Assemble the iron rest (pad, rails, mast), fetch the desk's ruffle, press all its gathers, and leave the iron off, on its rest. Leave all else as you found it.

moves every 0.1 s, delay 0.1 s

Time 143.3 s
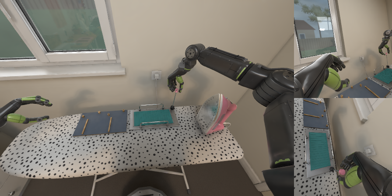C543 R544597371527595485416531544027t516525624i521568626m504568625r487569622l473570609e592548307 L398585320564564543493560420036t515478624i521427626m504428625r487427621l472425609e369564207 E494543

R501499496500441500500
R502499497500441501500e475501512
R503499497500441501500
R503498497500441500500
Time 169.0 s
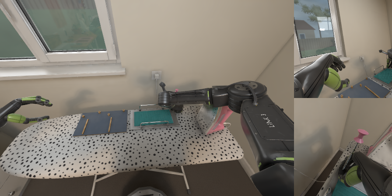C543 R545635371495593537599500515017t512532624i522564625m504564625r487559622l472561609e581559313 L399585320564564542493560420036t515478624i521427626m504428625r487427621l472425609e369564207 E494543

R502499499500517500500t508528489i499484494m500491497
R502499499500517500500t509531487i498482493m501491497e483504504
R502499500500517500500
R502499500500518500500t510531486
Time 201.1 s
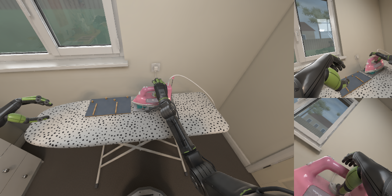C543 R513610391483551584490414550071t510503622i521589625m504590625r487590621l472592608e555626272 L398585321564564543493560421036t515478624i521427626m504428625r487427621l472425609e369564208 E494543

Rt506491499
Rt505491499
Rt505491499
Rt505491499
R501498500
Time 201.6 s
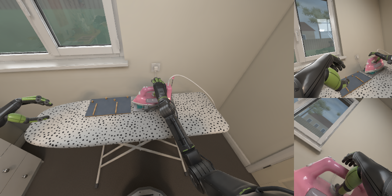C543 R512609393483551584490414550072t514502622i521589625m504590625r487590621l472592608e554626273 L399585321564564543493560421036t515478624i521427626m504428625r487427621l472425609e369563208 E494543

R501496499t505490499
R503495495
R507497486
R510497479t500497499
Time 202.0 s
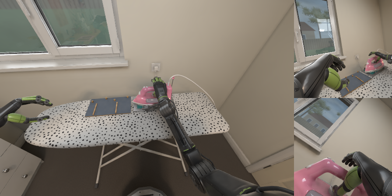C543 R513608391483552584490414551079t519495621i521589625m504590625r487590621l472592608e557626271 L399585321564564542493560420036t515478624i521427626m504428625r487427621l472425609e369563207 E494543

R510497476t498498500
R509494474t497506502
R508490470500499501500t497510503
R513485472499499503500t498518503i500488500m500488500r500488500l500488501
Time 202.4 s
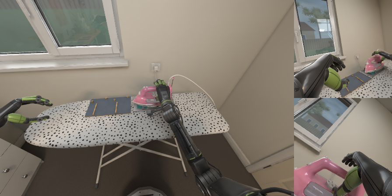C543 R516606380482551584490414551079t517496622i521589625m504590625r487590621l472592608e563629264 L399585320564564542493560420036t515478624i521427626m504428625r487427621l472425609e369563208 E494543

R523480480497498507500t499515502
R533475488496496512500t499513501i500495500r500495500l500495500
R541471494495494515500t500504500i500497500r500497500l500498500
R543471497495494516500t500503500l500499500e554477506
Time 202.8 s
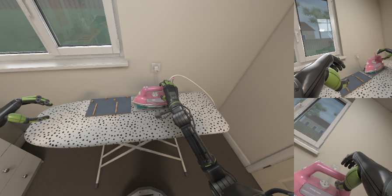C543 R525599373475552581497416553052t515512624i521579625m504579625r487579621l472581609e575627262 L399585321564564543493560420036t515478624i521427626m504428625r487427621l472425609e369563208 E494543

R543472498495496516500t500498500i500499500
R540476496494498515500t500507500i500496500m500497500
R536480494494500513500t500503500i500499500m500499500
R532484492494503512500t500509499i500495500m500498500
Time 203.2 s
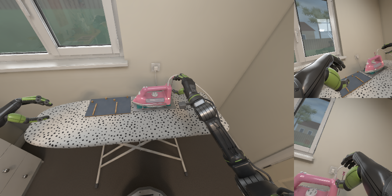C543 R543586371456551574515422561046t515516624i521577625m504576625r487578621l472580609e597616262 L398585321564564542493560420036t515478624i521427626m504428625r487427621l472425609e368564208 E494543

R529489490493506512500t500499500i500501500m500501500
R524495488493509511500
R521498487492512509500
R519501486492513508500
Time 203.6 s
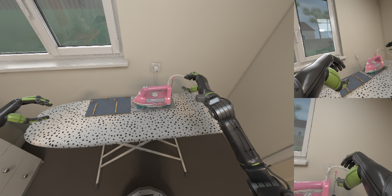C543 R554583367454550574531431566043t515518624i521576625m504577625r487578621l472580609e598617258 L398585321564564543493560420036t515478624i521427626m504428625r487427621l472425609e368564208 E494543

R517502485492514507500e486510494
R517503485491514507500e486509497
R517503485491514508500e485509500
R517504485491514508500
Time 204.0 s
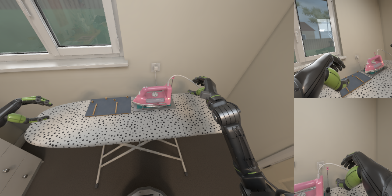C543 R561584361463554575552445565045t515516624i521577625m504577625r487578621l472580609e592621256 L398585321564564543493560420036t515478624i521427626m504428625r487427621l472425609e369564208 E494543

R516503486491514507500
R514502488493511506500
R510501491495508504500
R507501495496505502500
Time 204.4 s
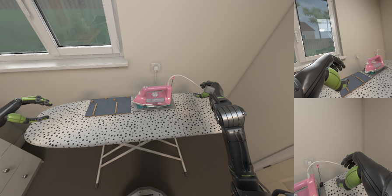C543 R569586355472560575570460559045t515516624i521577625m504577625r487578621l472580609e586624257 L398585321564564543493560420036t515478624i521427626m504428625r487427621l472425609e369564208 E494543

R503500498498502501500
R502500499
hold
hold
hold
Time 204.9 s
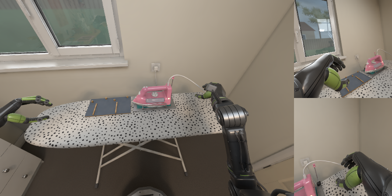C543 R570586354473562574573463558045t515516624i521577625m504577625r487578621l472580609e586624258 L398585321564564543493560420036t515478624i521427626m504428625r487427621l472425609e369564208 E494543

hold
R502500500
hold
hold
R501500500
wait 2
B500501503
B499503508
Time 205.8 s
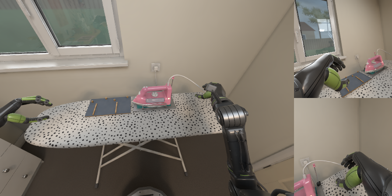C543 R570586354473562574573463558045t515516624i521577625m504577625r487578621l472580609e586624258 L398585321564564543493560420036t515478624i521427626m504428625r487427621l472425609e369564208 E494543

B499505513
B498507519
B498509525
B497510530
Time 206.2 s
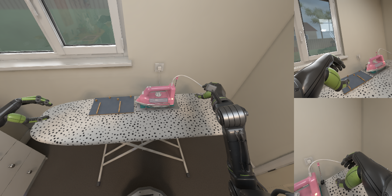C543 R570586354473562574573463558045t515516624i521577625m504577625r487578621l472580609e585624258 L398585321564564542493560420036t515478624i521427626m504428625r487427621l472425609e368563208 E494543

B497512535
B496514540
B496516545
B495518549
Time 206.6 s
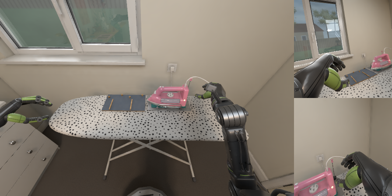C543 R570586354473562574573463558045t515516624i521577625m504577625r487578621l472580609e584624259 L398585320564564542493560420036t515478624i521427626m504428625r487427621l472425609e368563205 E494543

B495520554
B494521559
B493522563
B493524567
